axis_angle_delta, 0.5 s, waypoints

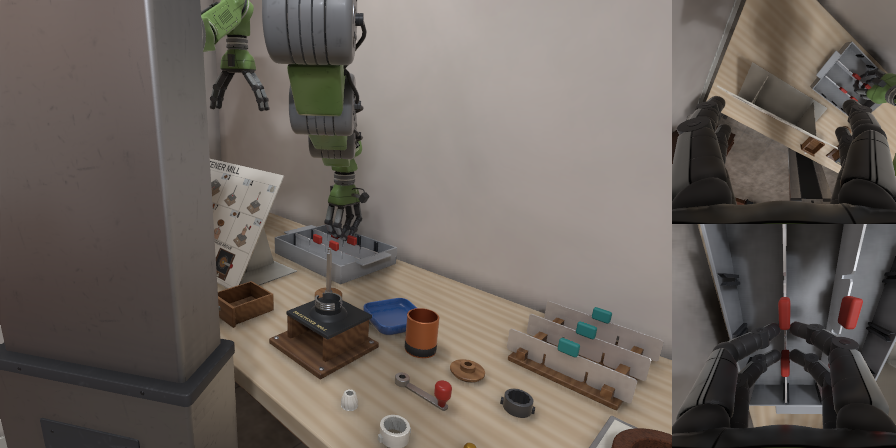R 666 -123 68, 1 -2 -100, -84 55 -1, 9, tips 17 -11 146, 18 14 146, -18 14 146, -18 -12 147. L 689 199 416, 0 0 -100, 0 -100 0, 126, tips 18 74 147, 18 -74 147, -18 -74 147, -18 74 147. Base. Camera -523 -378 475, 93 22 -30, 24 -97 2

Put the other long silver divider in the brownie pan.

right position: -0.2 -0.2 1.9; rotation: 0.48 0.77 -0.42 0.1; gripper: 2.8; thumb: 0.1 -1.0 0.0; index: 0.0 0.8 0.0; middle: 0.0 0.8 0.0; ring: 0.0 -0.8 0.0
left position: 0.0 0.0 0.0
base: 0.0 0.0 0.0
